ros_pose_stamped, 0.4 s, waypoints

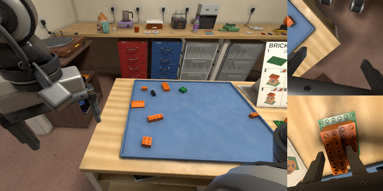R 51 -751 867, 1 1 -100, -75 66 0, 43. L 342 -9 998, 0 0 -100, 0 100 0, 110. Base. Camera 112 -47 1223, 65 -43 -62, -55 -84 0
right_pose: {position: {x: 0.0514, y: -0.7512, z: 0.8674}, orientation: {x: -0.411, y: 0.912, z: 0.001, w: 0.006}}
right_gripper: {position: 0.0432}
left_pose: {position: {x: 0.3419, y: -0.0091, z: 0.9978}, orientation: {x: 0.000, y: 1.000, z: 0.000, w: 0.000}}
left_gripper: {position: 0.1100}
base: {forward: 0.0000, left: 0.0000, turn_left: 0.000}

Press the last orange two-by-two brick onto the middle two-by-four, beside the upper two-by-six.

right_pose: {position: {x: 0.0513, y: -0.7511, z: 0.8755}, orientation: {x: -0.411, y: 0.912, z: 0.002, w: 0.007}}
right_gripper: {position: 0.0433}
left_pose: {position: {x: 0.3419, y: -0.0091, z: 0.9972}, orientation: {x: 0.000, y: 1.000, z: 0.000, w: 0.000}}
